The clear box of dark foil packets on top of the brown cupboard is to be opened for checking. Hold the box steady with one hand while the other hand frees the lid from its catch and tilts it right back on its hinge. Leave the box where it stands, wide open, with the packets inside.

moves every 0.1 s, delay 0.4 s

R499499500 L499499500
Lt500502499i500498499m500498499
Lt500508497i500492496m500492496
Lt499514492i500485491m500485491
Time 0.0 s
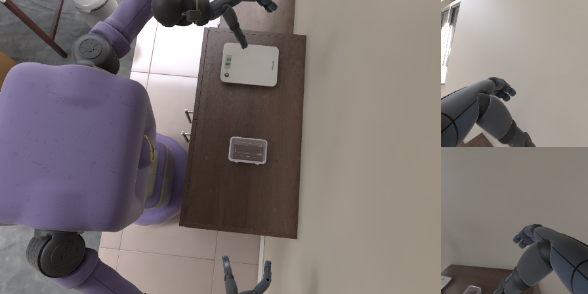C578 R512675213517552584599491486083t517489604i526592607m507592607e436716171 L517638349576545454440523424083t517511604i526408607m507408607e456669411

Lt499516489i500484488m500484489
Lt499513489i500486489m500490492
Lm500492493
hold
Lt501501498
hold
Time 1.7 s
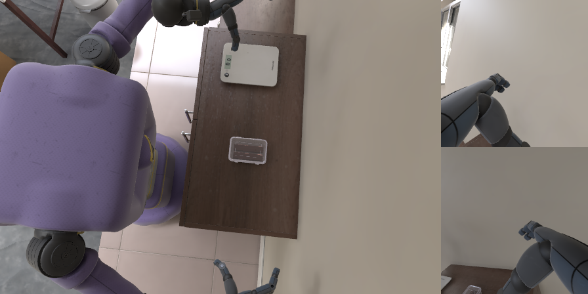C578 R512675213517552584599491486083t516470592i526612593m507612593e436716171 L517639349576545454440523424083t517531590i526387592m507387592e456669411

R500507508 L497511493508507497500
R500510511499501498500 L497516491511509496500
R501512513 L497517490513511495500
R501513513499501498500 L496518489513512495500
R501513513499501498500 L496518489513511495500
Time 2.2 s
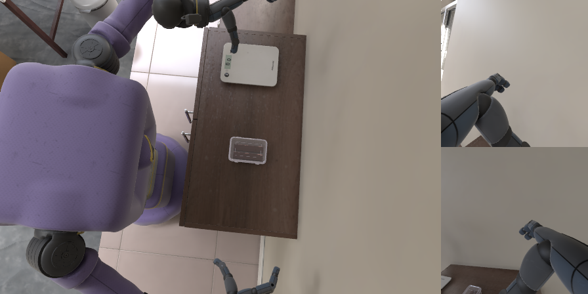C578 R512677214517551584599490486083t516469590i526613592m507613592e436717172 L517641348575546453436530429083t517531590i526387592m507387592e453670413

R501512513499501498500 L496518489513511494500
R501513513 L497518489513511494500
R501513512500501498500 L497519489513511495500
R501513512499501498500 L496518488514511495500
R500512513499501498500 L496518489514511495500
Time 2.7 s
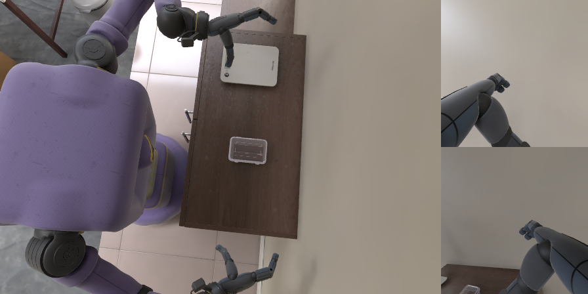C578 R513684221520552583598487484083t517469590i526613592m507613592e434722175 L515651342570551450429550451083t517531590i526387592m507387592e446673417

R501512513499501498500 L497518489513511495500
R501512513499501498500 L497518489513511495500
R501513512 L497518489513511495500
R501513512500501498500 L496518489513511495500
R501513513500501498500 L496518488513511495500
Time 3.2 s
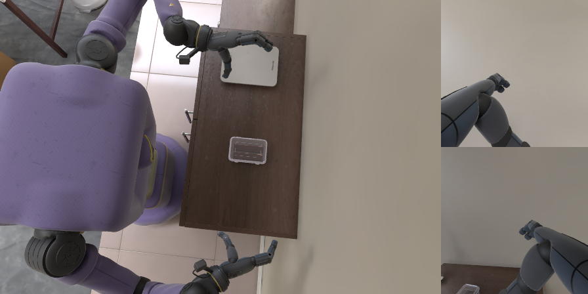C578 R514692228524553582597483483083t517469590i526613592m507613592e431727180 L514662336565557449428567482083t517531590i526387592m507387592e439674420

R501512513499501498500 L497518488513511495500
R501512513499501498500 L497518488514511495500
R501512512499501498500 L496518489514511495500
R500513512499500498500 L496518488513511495500
R500513512499500498500 L496518488513511495500
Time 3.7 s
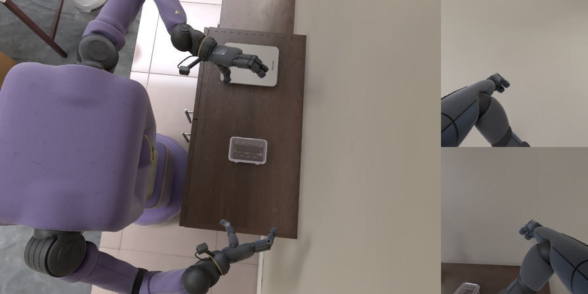C578 R516699235527553581596480481083t517469590i526613592m507613592e429732185 L513673330560563451435574515083t517531590i526387592m507387592e437676421

R501512512500501498500 L497518488513511495500
R501513513500501498500 L497518488513511495500
R501513513499501498500 L496518488514511495500
R501512512 L496518488514511495500
R501512512499501499500 L496518488513511495500
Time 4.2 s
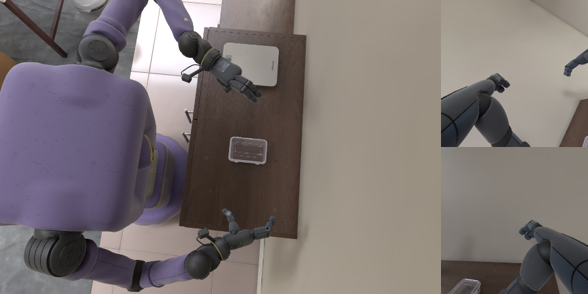C578 R517708243530553579595476481083t517469590i526613592m507613592e426737192 L511685323557569456451572549083t517531590i526387592m507387592e440678420

R501512513499501498500 L497518488513511495500
R501513512499501498500 L497518488514511495500
R501513512499501498500 L496518488514511495500e516492492
R501512512500501498500 L496518488514511495500
R501512512500501498500 L496518489514511494500
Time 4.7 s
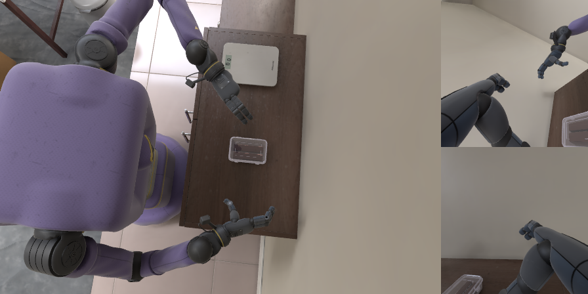C578 R518714249532553578594473480083t517469590i526613592m507613592e424740197 L510695317556574462468561572083t517531590i526387592m507387592e444679417

R501513513499501498500 L496519488513511495500
R501512512499501498500e499501503 L496518488513511495500
R501513512499501498500 L497518488514511495500
R501512512e500501502 L497518488514511495500
R500512513500501498500e501500500 L496518488514511495500
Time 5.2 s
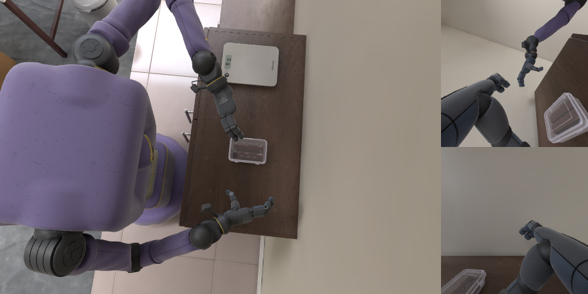C578 R519722256536553577593469478083t517469590i526613592m507613592e421743203 L508706311557577470491542590083t517531590i526387592m507387592e452676413

R501512512499501498500e502499498 L496518488513511495500
R500511510e502499500 L496516489511510495500
R500507508500500499500e502499500 L497511492509507496500
R500504505500500499500e502499500 L498506495506504498500
Re502499500
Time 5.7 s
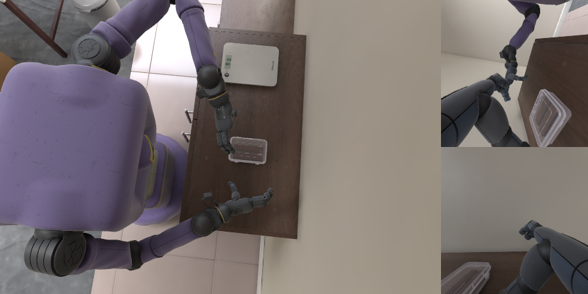C578 R521730264539553575591466477083t517469590i526613592m507613592e420743205 L507717305558578477515517597083t517531590i526387592m507387592e462673406

hold
hold
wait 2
R499498499 L498498499
R498497499
L498498499
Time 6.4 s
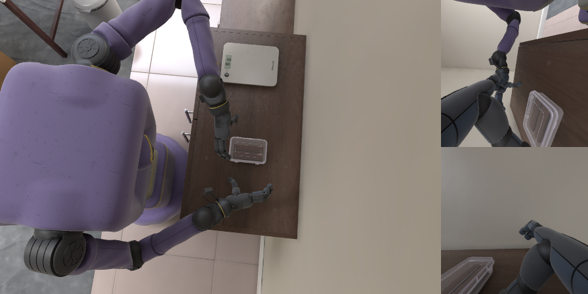C578 R521733267540553575591464477083t517469590i526613592m507613592e420743205 L506722302560578481525505597083t517531590i526387592m507387592e467671401

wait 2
Re503499497
Re507495487
Re511490478
Re513487475
Re514486476
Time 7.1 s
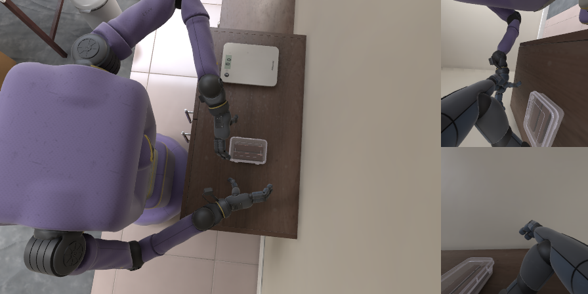C578 R521733266540553575591464477083t517469590i526613592m507613592e420743205 L506721302560578481525505597083t517531590i526387592m507387592e467671401

Re514485478
R500498500500500499500e515484480
Re515483481
Re515483482
Re515482484
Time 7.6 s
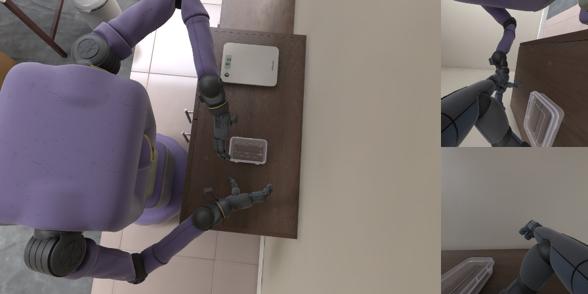C578 R521733267540553575591464477083t517469590i526613592m507613592e425738194 L506721302560578481525505597083t517531590i526387592m507387592e467671401

R499498499e515481485
Re513484489
hold
hold
R499499501500500500500 L499499499
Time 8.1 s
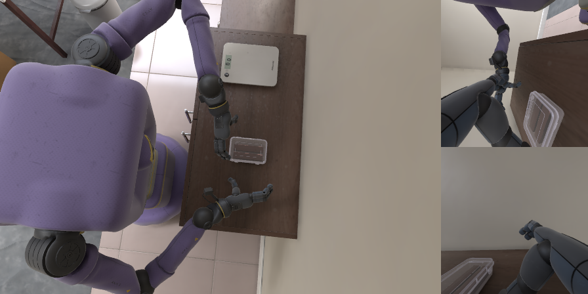C578 R521733267540553575590464477083t517469590i526613592m507613592e432729184 L506721302560578481525505597083t517531590i526387592m507387592e467672401

R503501503 L501503496
R508505505 L504508493
R513508508 L507514489
R517510511 L509518487
R518511514 L509521489
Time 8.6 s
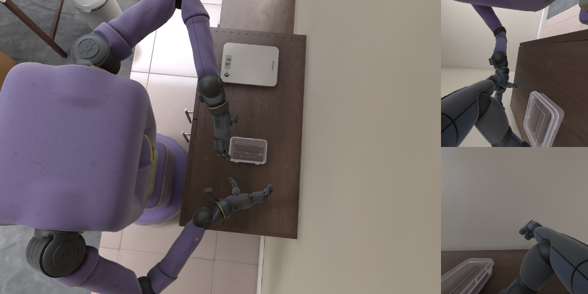C578 R521733267540553575590464477083t517469590i526613592m507613592e435725181 L506721302560578481525505597083t517531590i526387592m507387592e467672401

R516510515 L507523492
R512507514e511500518 L504521496
R507504514 L502518498
R503502512 L501513499
R501501509 L500509500
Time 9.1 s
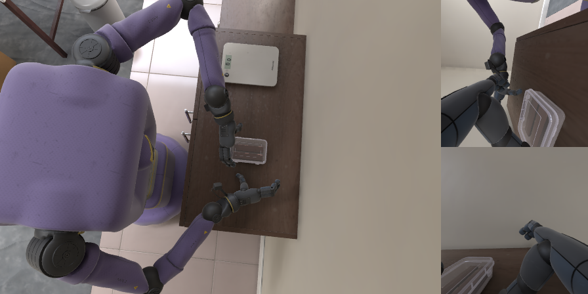C578 R529738272540553575590464477083t517469590i526613592m507613592e440727189 L511730296560578481524505597083t517531590i526387592m507387592e472677395

L499504500
hold
hold
hold
R499498501 Lt500498503i500506505m500506505
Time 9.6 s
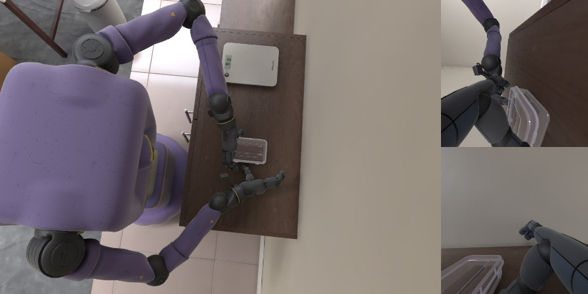C578 R533741279540553575590464477083t517469590i526613592m507613592e443728197 L513739295560578481524505597083t517531590i526387592m507387592e473683393

R499498502 Lt500491509i500512510m500512510
R499499502 Lt500489509i500512509m500512509
R499499502 Li500513508m500513508
R499498502 Lt500494503i500513506m500513506
R499498502 Lt500505498i500512505m500512505
Lt500510493i500506502m500511503
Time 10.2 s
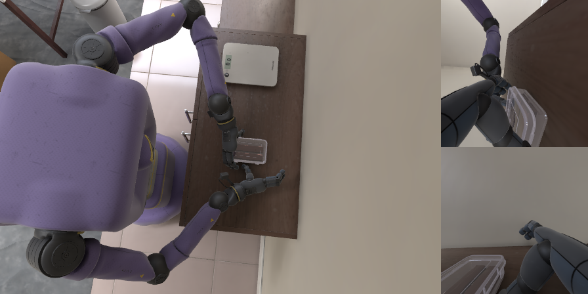C578 R534741280540553575590464477083t517469590i526613592m507613592e443728198 L513740295560578481524505597083t517526595i526394599m507394599e473684393

R499499501 Li500495498m500509501
R499499501 Lt500505495
R499499501
R499498501 Lt500501498i500493498m500507501
R499498501
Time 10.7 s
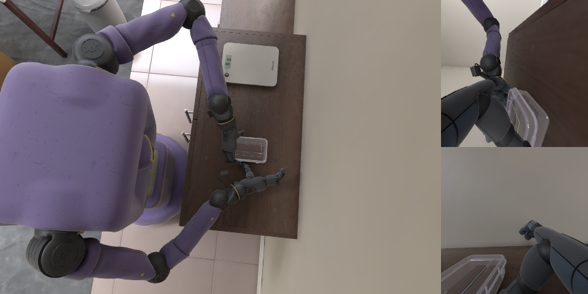C578 R534741281540553575590464477083t517469590i526613592m507613592e443729199 L513740295560578481524505597083t517527595i526411606m507411606e473683393

hold
R499499501 Li500501501m500503501
R500499503 Lt500494504i500510502m500507502
R500499505 Lt500499502i500507501m500507501
R500498506 Lt500497503i500501500
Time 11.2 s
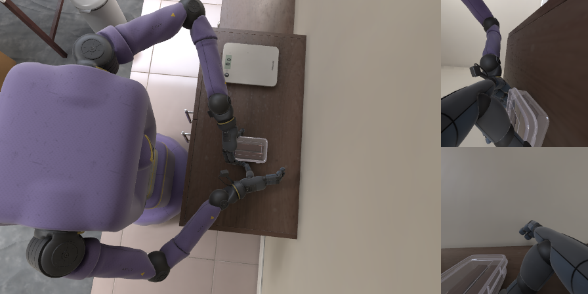C578 R534741281540553575590464477083t517469590i526613592m507613592e444729199 L513740295560578481524505597083t517530591i526410605m507410605e473683393

R499498506 Lt501503498m500504500
R499498505 Lt501500499i500501500m500501500
R499499505t501500500 Lt500492504i500509500m500505500
Lt500483510i500516500m500509501
Lt501478512i500519500m500510501
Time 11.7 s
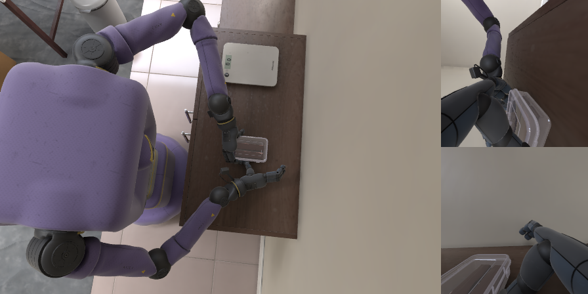C578 R534741284540553575590464477083t517469590i526613592m507613592e444729201 L513740295560578481524505597083t516528594i526415607m507415607e473683393

hold
Rt502500500 Lt502477507i500527495m500517498
Lt501475506
R499498503t503500500 L499500498499500500500i500527495
R499498505 L499500499498500500500i500526496
